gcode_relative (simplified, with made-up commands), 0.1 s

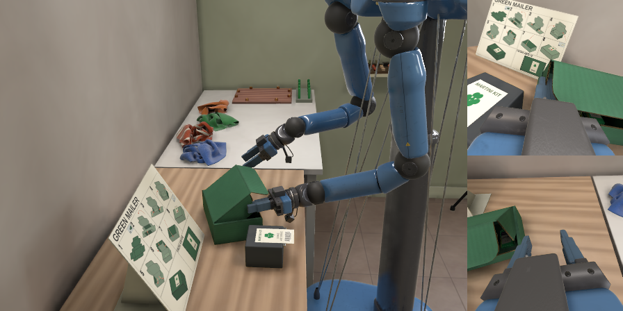R 435 -180 137, 80 -13 -59, -10 -99 9, 60. L 472 120 112, 99 9 -8, 9 -100 4, 2. Base. Camera 679 1444 871, -11 -91 -39, -99 14 -4

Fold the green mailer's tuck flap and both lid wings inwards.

T1 G91 G1 X1.4 Y5.3 Z10.2 A-2.4 B2.4 C5.0 S60.0
T2 G91 G1 X0.0 Y0.0 Z0.0 A0.0 B0.0 C0.0 S0.5
